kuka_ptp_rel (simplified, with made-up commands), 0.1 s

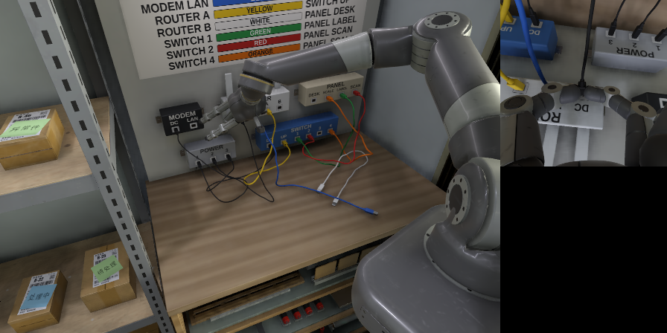R joints 49 73 78 101 -137 73 -36, 794 -45 227, 63 -18 -75, 21 98 -6, 4, tips 0 -17 158, 30 126 155, 0 11 160, -30 127 155. Torso joints 881. Base. Camera 2 438 711, 68 -44 -59, -56 -82 -4

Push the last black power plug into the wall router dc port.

PTP_REL {A1 0.00, A2 -0.05, A3 0.06, A4 -0.24, A5 0.21, A6 -0.09, A7 -0.24}
GRIP(0.0)
